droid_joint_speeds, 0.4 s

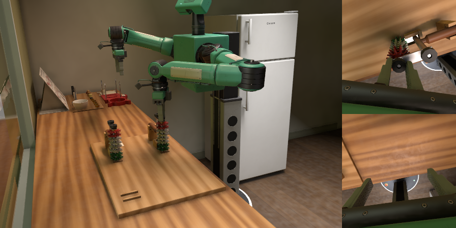R joints 107 32 -90 111 -73 94 -101, 494 -86 310, 0 0 -100, 0 -100 0, 110. L joints 61 84 -59 128 -91 94 -165, 410 408 176, -1 0 -100, -48 -88 0, 27. Torso joints 688. Base. Camera 768 1620 580, -30 -91 -30, -94 33 -4

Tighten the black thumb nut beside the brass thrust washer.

[0.00, 0.00, 0.00, 0.00, 0.00, 0.00, 0.00, 0.00, 0.00, 0.01, 0.00, 0.00, 0.01, -0.02, -0.01, 0.67, 0.000, 0.000, 0.000, 0.000]
